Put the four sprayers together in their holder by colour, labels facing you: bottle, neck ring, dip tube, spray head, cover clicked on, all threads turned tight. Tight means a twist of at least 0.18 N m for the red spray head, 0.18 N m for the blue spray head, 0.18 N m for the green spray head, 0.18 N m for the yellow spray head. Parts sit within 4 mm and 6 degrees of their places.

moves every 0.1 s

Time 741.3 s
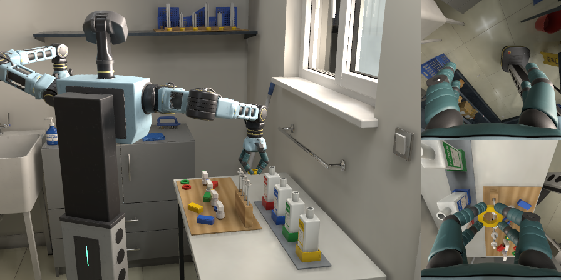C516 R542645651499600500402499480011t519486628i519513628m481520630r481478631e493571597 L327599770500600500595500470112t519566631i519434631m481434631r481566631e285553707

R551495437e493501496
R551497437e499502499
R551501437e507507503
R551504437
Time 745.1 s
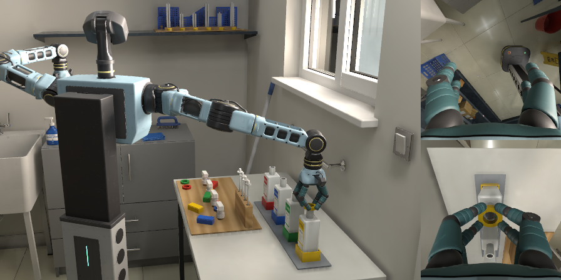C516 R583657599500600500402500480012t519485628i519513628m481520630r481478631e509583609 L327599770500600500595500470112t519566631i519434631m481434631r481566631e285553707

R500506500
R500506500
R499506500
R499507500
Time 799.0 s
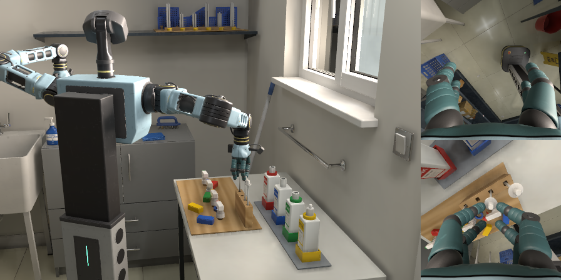C516 R529658672500600500468500405015t519484631i519516631m481515631r481484631e504578604 L327599770500600500595500470112t519566631i519434631m481434631r481566631e285554707

Rt500504500i500495500m500494500r500505500
Rt500504500i500495500m500494500r500505500
Rt500504500m500494500r500505500
R500500500t500505500i500495500m500494500r500505500
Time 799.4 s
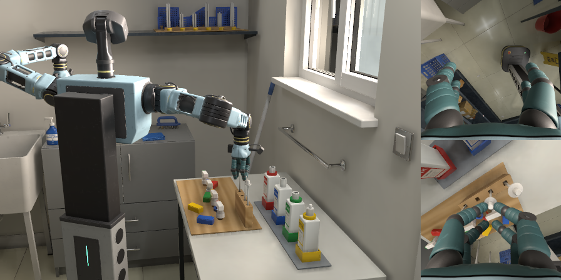C516 R529658672500600500468500405008t519488631i519512631m481508631r481490631e504578604 L327599770500600500595500470112t519566631i519434631m481434631r481566631e285554707

Rt500499500i500501500m500495500r500505500
Rt500499500i500500499r500505500
Rt500506497i500491496m500492496r500507496
Rt500512495i500482492m500484491r500515491
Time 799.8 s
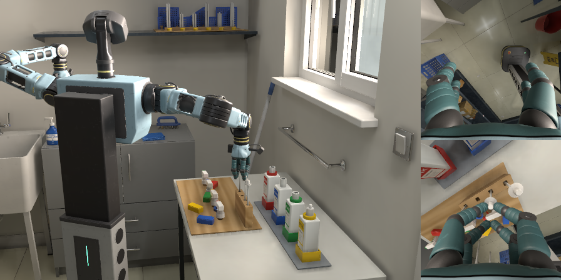C516 R529658672500600500468500405006t519489631i519511631m481505631r481493631e504578604 L327599770500600500595500470112t519566631i519434631m481434631r481566631e285554707

Rt500516493i500477489m500478486r500521487
hold
Rm500480488
hold
Ri500477488
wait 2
R500488499
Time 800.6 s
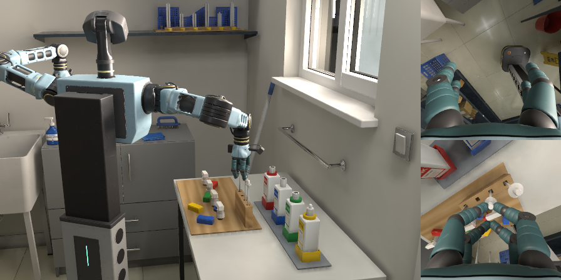C516 R529658672500600500468500405005t519490631i519511631m481504630r481494630e504578604 L327599770500600500595500470112t519566631i519434631m481434631r481566631e285554707

R500475499e493501494
R500454499e490500491
R500438499e490502492
R503426499e494501495
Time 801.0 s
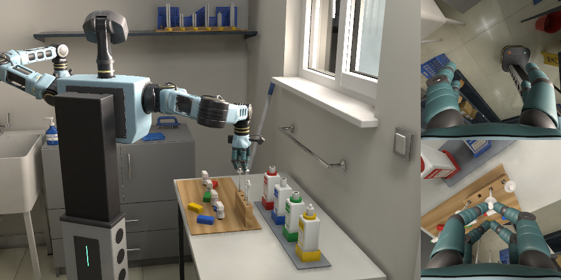C516 R529645672500600500468500405005t519489631i519511631m481504630r481494630e501578601 L327599770500600500595500470112t519566631i519434631m481434631r481566631e285554707

R508423498e501500500
R521428497e509498506
R535437493e513487511 Le500501500
R551451487e513476512
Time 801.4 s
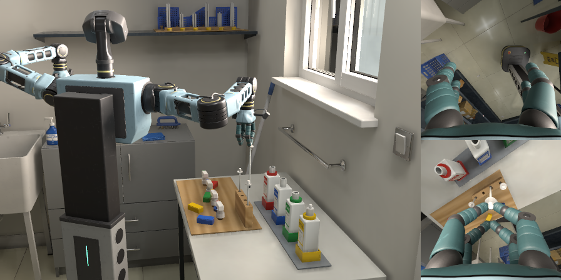C516 R535621671500600500468500405005t519490631i519511631m481504630r481494630e502577602 L327599770500600500595500470112t519566631i519434631m481434631r481566631e285554707

R562464480e513475513
R566477469e509479510
R565485458e506482508
R559491446499500499500e500484503
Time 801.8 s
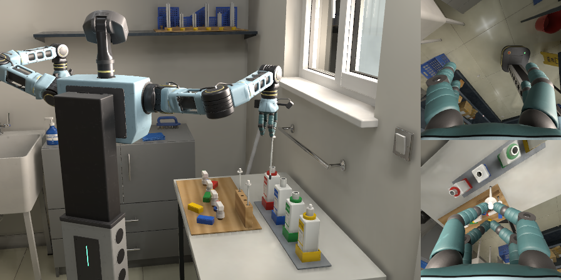C516 R556611662499600501468500405005t519490631i519511631m481504630r481494630e506570606 L327599770500600500595500470112t519566631i519434631m481434631r481566631e285554707

R551495438499500499500e498491500 Le501497499
R539498437
R527500443
R516502460
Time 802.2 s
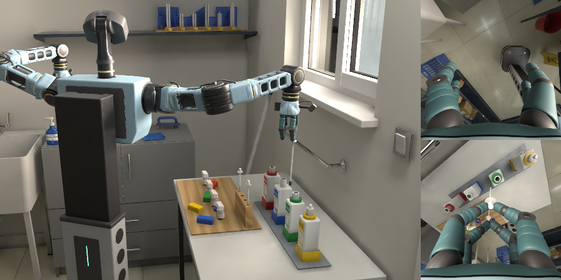C516 R570610642498600500468500405005t519490631i519511631m481504630r481494630e505567605 L327599770500600500595500470112t519566631i519434631m481434631r481566631e285553707

R508501477
R503501490
hold
hold
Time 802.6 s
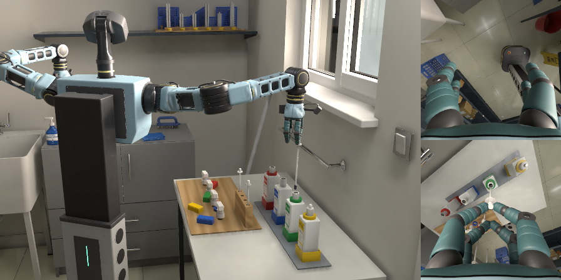C516 R572610636499600500468500405005t519490631i519511631m481504630r481494630e504567605 L327599770500600500595500470112t519566631i519434631m481434631r481566631e285553707

hold
hold
R499505499
R499511499499500499500
R499519499
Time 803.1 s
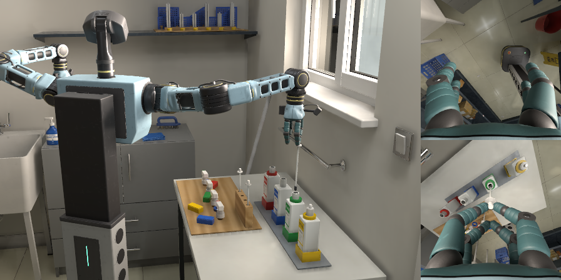C516 R572612635500600499468499405005t519490631i519511631m481504630r481494630e504567604 L327599770500600500595500470112t519566631i519434631m481434631r481566631e285553707

R499526499
R499537499e499511497
R499547499
R499554500
